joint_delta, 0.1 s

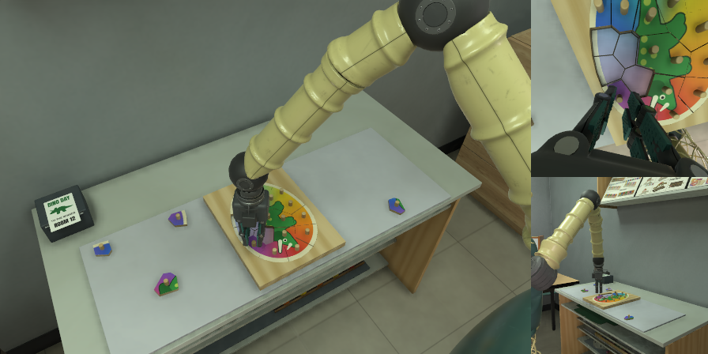R joints 138 -1 19 108 -23 -34 85, 696 -47 76, 0 0 -100, -78 -63 0, 22. Torso joints 519. Camera 215 369 944, 50 -48 -72, -71 -70 -2

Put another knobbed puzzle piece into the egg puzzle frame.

R515507506499503480497504
